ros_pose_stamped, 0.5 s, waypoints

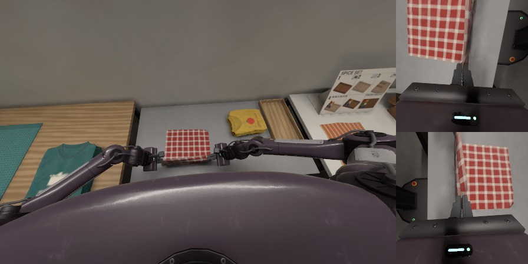R 335 -96 886, 15 58 -80, 98 -1 18, 3. L 341 182 891, 17 -26 -95, -98 1 -17, 2. Base. Head -6 62. Camera 118 -6 1615, 47 -5 -88, -10 -100 0
right_pose: {position: {x: 0.3354, y: -0.0960, z: 0.8860}, orientation: {x: -0.655, y: -0.688, z: -0.274, w: 0.152}}
right_gripper: {position: 0.0029}
left_pose: {position: {x: 0.3409, y: 0.1821, z: 0.8907}, orientation: {x: 0.687, y: -0.710, z: 0.153, w: 0.031}}
left_gripper: {position: 0.0019}
base: {forward: 0.0000, left: 0.0000, turn_left: 0.000}
head: {pan: -0.098, tilt: 1.080}

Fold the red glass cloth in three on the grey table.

right_pose: {position: {x: 0.3473, y: -0.0983, z: 0.8493}, orientation: {x: -0.680, y: -0.668, z: -0.244, w: 0.180}}
right_gripper: {position: 0.0050}
left_pose: {position: {x: 0.3719, y: 0.1814, z: 0.8554}, orientation: {x: 0.681, y: -0.719, z: 0.119, w: 0.069}}
left_gripper: {position: 0.0000}
base: {forward: -0.0001, left: 0.0001, turn_left: 0.000}
head: {pan: -0.090, tilt: 1.079}
